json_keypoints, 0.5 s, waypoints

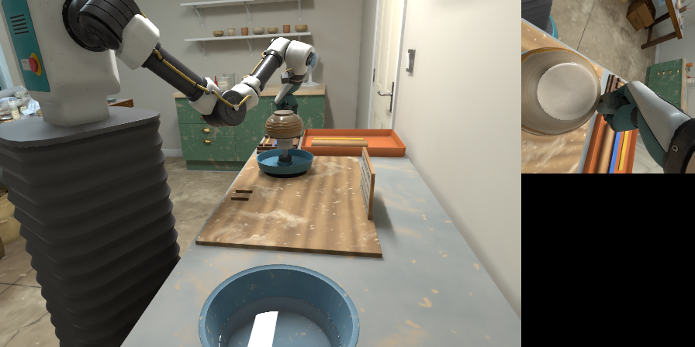R 569 -282 169, 32 -24 -92, -4 96 -27, 0, tips 15 47 121, 23 58 125, 4 57 125, -12 53 121, -27 55 109. Base. Camera -405 -890 412, 73 58 -36, 60 -80 -5
{"arm": {"points": [530.5, -253.1, 279.2, 569.2, -292.1, 172.0, 568.3, -272.8, 166.6], "thumb": [15.0, 47.2, 120.6], "index": [22.7, 58.2, 125.3], "middle": [4.4, 57.4, 124.9], "ring": [-12.1, 52.8, 121.4], "little": [-27.1, 54.7, 109.2]}, "base": [0.0, 0.0, 0.000]}

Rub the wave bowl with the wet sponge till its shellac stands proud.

{"arm": {"points": [519.6, -246.2, 281.7, 561.8, -281.6, 174.7, 559.7, -262.4, 169.4], "thumb": [18.4, 65.7, 111.2], "index": [20.3, 41.5, 118.4], "middle": [4.8, 49.3, 121.1], "ring": [-12.0, 52.5, 121.3]}, "base": [0.1, 0.1, 0.000]}
